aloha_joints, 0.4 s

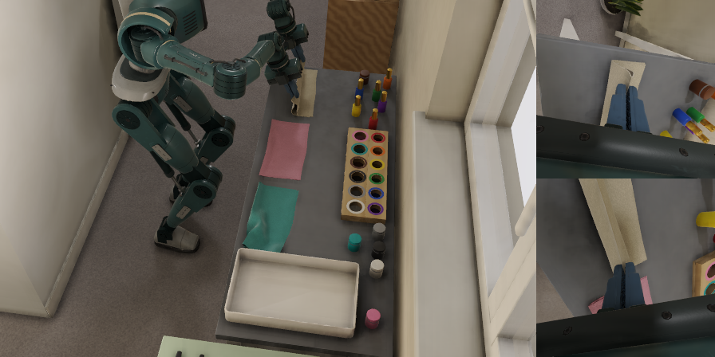R joints 95 32 -107 114 -116 74 -1, 467 -93 68, 40 0 -92, 92 0 40, 2. L joints 91 34 -103 115 62 -77 -3, 464 101 65, 39 1 -92, 92 1 39, 2. Torso joints 362. Base. Camera 629 -1644 1399, -11 66 -75, 99 16 0
[1.584, 0.594, -1.792, 2.008, 1.076, -1.340, -0.045, 0.02, 1.653, 0.557, -1.859, 1.990, -2.030, 1.285, -0.025, 0.02, 0.362, 0.000, 0.000, 0.000]

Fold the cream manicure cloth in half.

[1.537, 0.602, -1.846, 2.125, 0.876, -1.370, 0.106, 0.00, 1.619, 0.564, -1.926, 2.115, -2.237, 1.305, 0.149, 0.04, 0.363, 0.000, 0.000, 0.000]
